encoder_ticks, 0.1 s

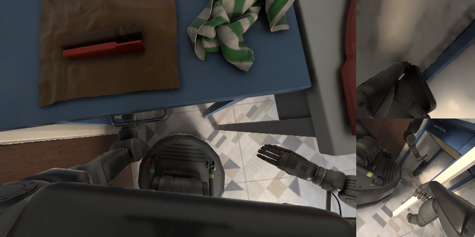R joints -8 111 -61 121 -131 -46 155, 200 -355 438, 8 19 -98, 38 90 21, 50, tips 15 14 124, 21 79 125, 4 79 125, -13 79 122, -27 82 110. L joints 34 -1 19 66 69 24 15, 632 426 326, 96 7 -28, 6 -100 -1, 96, tips 15 26 116, 22 -117 117, 5 -116 121, -12 -115 117, -29 -110 98. Torso joints 5. Base. Head 5 55. Camera 303 5 970, 7 5 -100, 7 -100 -5
1955,3316,1352,3426,555,1525,3816,50,15,14,124,21,79,125,4,79,125,-13,79,122,-27,82,110,2432,2035,2270,2795,2832,2324,2221,96,15,26,116,22,-117,117,5,-116,121,-12,-115,117,-29,-110,98,5,0,0,2048,2105,2672

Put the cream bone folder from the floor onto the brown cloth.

1955,3316,1353,3425,555,1525,3816,50,15,14,124,21,79,125,4,79,125,-13,80,122,-27,82,110,2427,2050,2259,2786,2829,2313,2236,96,10,8,122,21,-95,124,5,-102,122,-11,-102,121,-29,-111,98,5,0,0,2048,2105,2672
